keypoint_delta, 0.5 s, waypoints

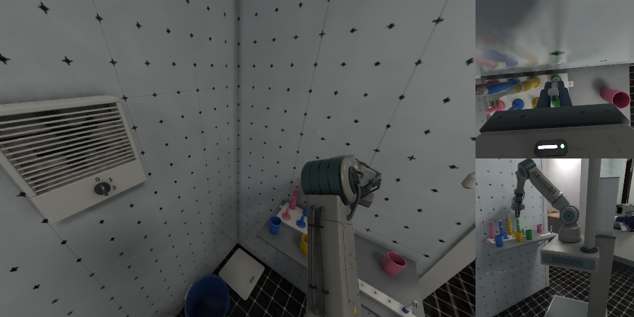R 519 551 538, 21 94 27, 78 0 -62, 14. Base. Camera 734, 0 48 87, 100 0 0

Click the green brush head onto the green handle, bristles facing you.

R500501499506500496495500504 B500500500
